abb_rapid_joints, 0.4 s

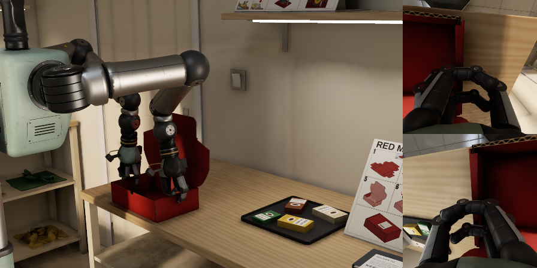R joints 97 18 -123 103 -73 -2 83, 467 -162 56, 0 -25 -97, 0 97 -25, 10, tips 0 0 135, 23 -24 94, 0 28 149, -23 -24 95. L joints 99 17 -125 105 -65 0 84, 464 131 53, 0 15 -99, 1 99 15, 27, tips 0 -1 135, 23 20 90, 0 -46 146, -23 24 92. Torso joints 846. Base. Camera -553 -1476 685, 63 74 -24, 75 -66 -3
T_ROB_R: MoveAbsJ [96.9,18.1,-123.1,103.1,-72.6,-2.1,83.1], vmax, fine, tool0;
T_ROB_R: g_MoveTo 10.5;
T_ROB_R: Set_thumb [0.0,-0.1,134.7];
T_ROB_R: Set_index [23.0,-23.5,94.5];
T_ROB_R: Set_middle [0.0,28.0,149.0];
T_ROB_R: Set_ring [-23.0,-23.6,94.5];
T_ROB_L: MoveAbsJ [99.1,17.2,-125.4,104.5,-64.7,-0.1,84.1], vmax, fine, tool0;
T_ROB_L: g_MoveTo 26.7;
T_ROB_L: Set_thumb [0.0,-1.5,134.8];
T_ROB_L: Set_index [23.0,20.3,89.8];
T_ROB_L: Set_middle [0.0,-45.8,146.5];
T_ROB_L: Set_ring [-23.0,24.2,91.8];
Set_torso [845.6];
Set_base [0.0,0.0,0.0];

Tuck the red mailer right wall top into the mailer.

T_ROB_R: MoveAbsJ [95.1,14.4,-124.5,99.3,-74.3,-2.0,83.6], vmax, fine, tool0;
T_ROB_R: g_MoveTo 0.0;
T_ROB_R: Set_thumb [0.0,1.1,131.0];
T_ROB_R: Set_index [23.0,-17.5,104.6];
T_ROB_R: Set_middle [0.0,19.9,147.8];
T_ROB_R: Set_ring [-23.0,-18.4,103.7];
T_ROB_L: MoveAbsJ [98.7,16.8,-125.8,104.0,-64.7,-0.1,83.9], vmax, fine, tool0;
T_ROB_L: g_MoveTo 26.6;
T_ROB_L: Set_thumb [0.0,-1.5,135.2];
T_ROB_L: Set_index [23.0,19.6,91.7];
T_ROB_L: Set_middle [0.0,-45.4,147.2];
T_ROB_L: Set_ring [-23.0,23.5,92.4];
Set_torso [844.0];
